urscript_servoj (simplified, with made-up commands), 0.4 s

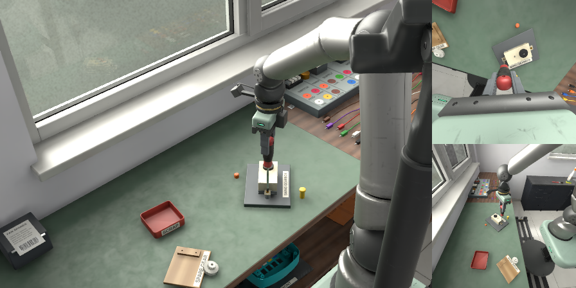R joints 46 15 35 116 -10 51 -31, 452 -115 195, 2 1 -100, 42 -91 0, 28. Torso joints 403. Base. Camera -283 645 1026, 62 -49 -61, -66 -75 -6
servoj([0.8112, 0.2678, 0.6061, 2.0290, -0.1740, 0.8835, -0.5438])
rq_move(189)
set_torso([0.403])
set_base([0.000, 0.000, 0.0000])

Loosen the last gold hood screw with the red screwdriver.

servoj([0.9756, 0.3157, 0.8069, 2.0292, -0.2676, 0.9042, -1.3921])
rq_move(211)
set_base([0.000, 0.000, 0.0001])
